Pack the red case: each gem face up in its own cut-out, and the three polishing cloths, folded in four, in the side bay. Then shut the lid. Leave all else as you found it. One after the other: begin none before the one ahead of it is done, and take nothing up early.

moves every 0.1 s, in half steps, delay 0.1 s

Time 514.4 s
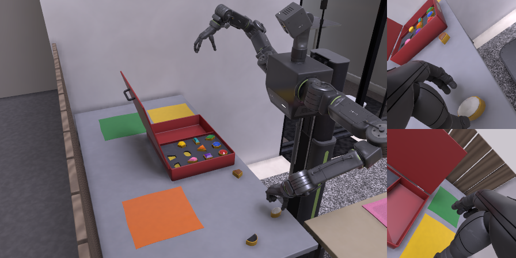C531 R516629666500600500404500474080t513490603i518589604m503589605r489590602l476588586e588620718 L577724483500600500554500416045t513489605i520432605m505432605r492466555l482467550e651647471

hold
L500528503500502500500
L500550503
L500564503
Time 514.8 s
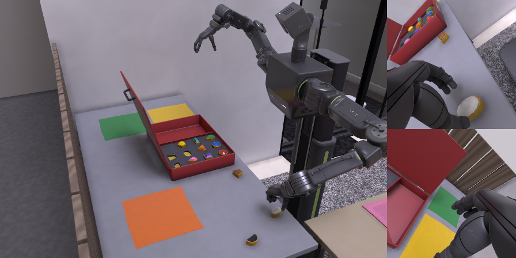C531 R516629667500600500404500474080t513490603i518589604m503589605r489590602l476588586e588620718 L577726483500600500554500416045t513489605i520432605m505432605r492466555l482467550e649646471

L500560500e461494484
L501542502e470494490
L501524502
hold
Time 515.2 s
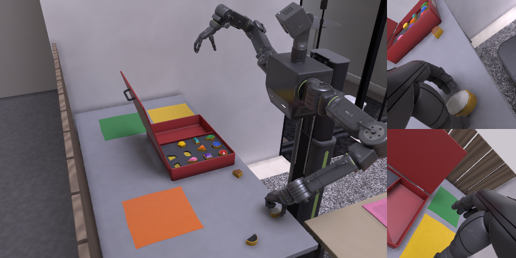C531 R516629666500600500404500474080t513490603i518589604m503589605r489590602l476588586e588620718 L577734483500600500553500415045t513489605i520432605m505432605r492466555l482467550e644646469

hold
hold
Lt500497500i500503500m500503500
Lt500495500i500505500m500505500
